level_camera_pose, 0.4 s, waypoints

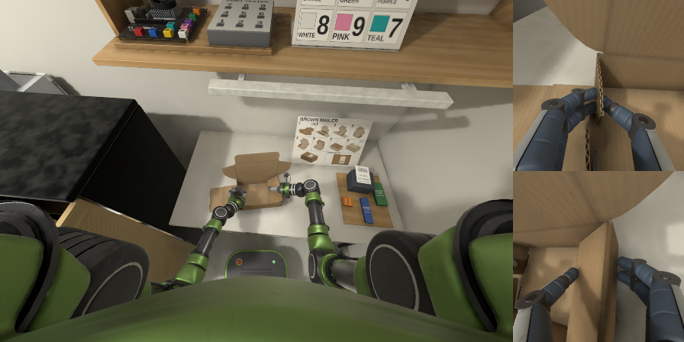R 113 901 417, -36 80 48, 93 26 26, 55, tips 0 -37 146, 12 35 146, -12 34 147. L -106 911 398, -3 57 82, 100 -1 5, 0, tips 0 6 144, 12 -8 145, -12 -7 146. Base. Head 0 60. Camera 950, 0 87 50, 100 0 0
R528725354464580548593526526055t500500500i500500500m500500500 L474728350497557582600499505000t500500500i500500500m500500500 B500500500 E500500

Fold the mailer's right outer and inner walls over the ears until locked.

R528726355466581549594524526049t500503500i500495501m500495500 L474730349496556583600500504000t500473483i500523489m500522488 E496500
